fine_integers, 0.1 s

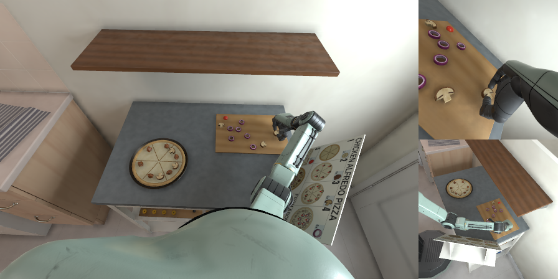R 781 -23 20, 3 2 -100, 82 57 3, 12, tips 22 33 129, 23 77 130, 8 53 82, -13 49 73. Base. Head 26 54. Camera 96 32 772, 53 26 -81, 44 -90 0
78123,-2276,2038,14421,27734,412,1214,2192,3330,12881,2349,7651,12998,827,5258,8187,-1340,4926,7287,0,0,0,4548,9374

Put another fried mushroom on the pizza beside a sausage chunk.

78138,-2283,3728,14415,27744,409,829,2194,3527,12787,2349,7351,12895,827,5258,8063,-1337,4966,7183,8,-3,-1,4545,9373
